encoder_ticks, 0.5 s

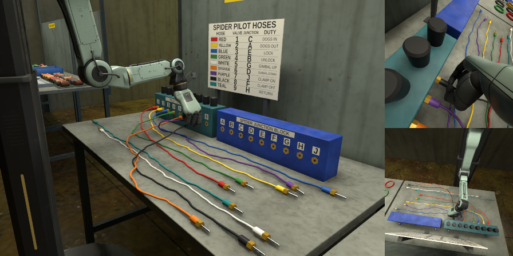R joints -15 3 93 -17 -89 94, 529 80 53, 7 37 -93, 23 -91 -34, 0, tips 21 51 128, 24 70 130, 8 52 79, -13 50 71. Torso joints 813. Base. Camera 63 -1089 415, 36 89 -29, 93 -38 0
1876,2082,3108,1851,1036,3122,0,21,51,128,24,70,130,8,52,79,-13,50,71,813,0,0,2048

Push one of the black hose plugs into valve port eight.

1877,2087,3102,1853,1045,3119,0,24,61,121,27,58,123,8,53,79,-13,50,70,813,0,0,2048
